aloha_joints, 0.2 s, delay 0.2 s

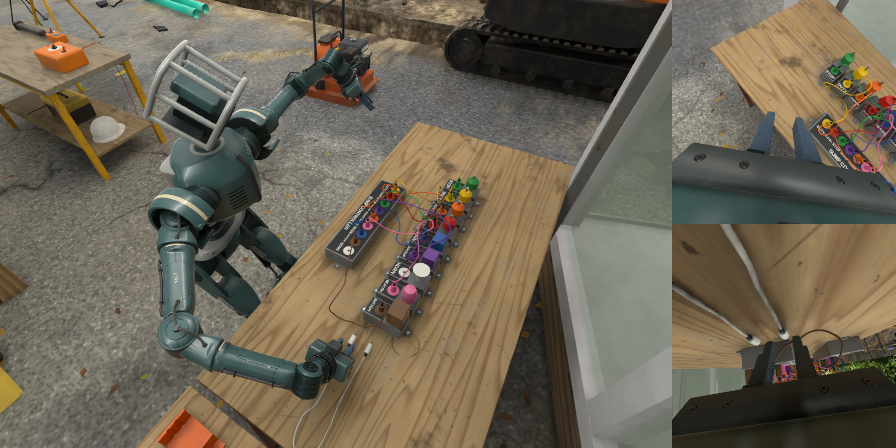R joints 73 61 -82 66 136 -69 94, 543 -330 40, 18 74 -65, -97 23 0, 25. L joints 102 86 -62 117 78 -101 48, 407 451 306, 57 24 -79, 40 -92 1, 27. Torso joints 363. Base. Camera 686 -720 988, -24 63 -74, 95 31 -4
[1.773, 1.503, -1.079, 2.048, 1.364, -1.769, 0.845, 0.24, 1.267, 1.063, -1.436, 1.156, 2.369, -1.210, 1.644, 0.22, 0.363, 0.000, 0.000, 0.000]

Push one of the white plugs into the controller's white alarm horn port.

[1.768, 1.510, -1.084, 2.055, 1.363, -1.760, 0.848, 0.24, 1.236, 1.010, -1.468, 1.159, 2.379, -1.129, 1.629, 0.23, 0.366, 0.000, 0.000, 0.000]
